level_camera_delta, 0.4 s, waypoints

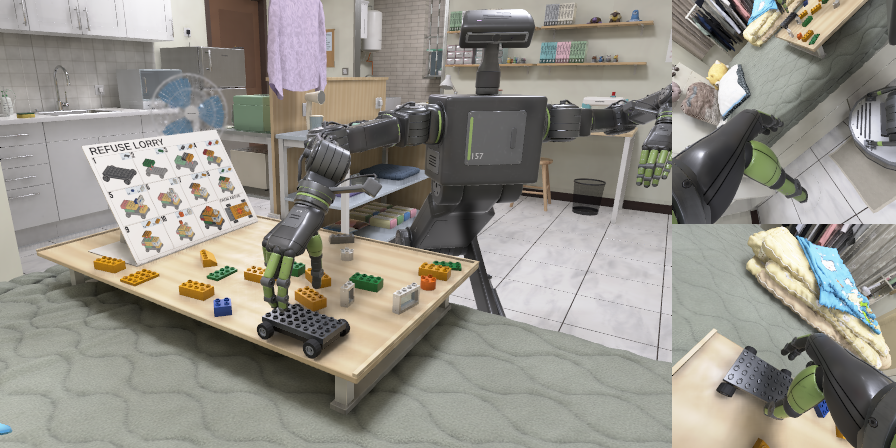R -62 336 725, 1 100 0, -58 0 -81, 79, tips 15 0 124, 24 94 126, 6 94 125, -10 40 66, -21 39 60. L 801 249 1224, 0 100 1, 67 -1 74, 96, tips 15 12 123, 21 -106 124, 4 -106 125, -13 -107 122, -28 -104 102. Base. Camera 529, 0 29 96, 100 0 0

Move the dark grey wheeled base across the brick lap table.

R507550497500499500501t500499500i499501500m500500500r500500500l501500500 L500500500
